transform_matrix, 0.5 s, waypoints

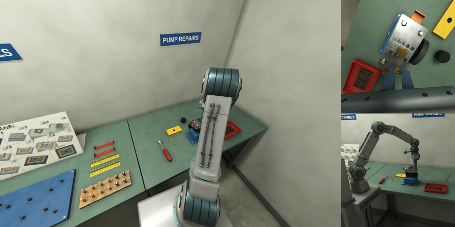R 484 -318 174, -1 0 -100, 77 63 -1, 12. Base. Head -20 41. Camera 2 121 727, 71 -26 -65, -35 -94 0
matrix: -0.632 0.775 -0.011 0.484 0.775 0.632 0.002 -0.318 0.008 -0.007 -1.000 0.174; gripper: 0.012
base: 0.000 0.000 0.000
head: -0.354 0.715

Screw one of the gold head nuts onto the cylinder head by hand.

matrix: 0.499 0.866 -0.011 0.485 0.866 -0.499 -0.001 -0.320 -0.006 -0.009 -1.000 0.174; gripper: 0.000
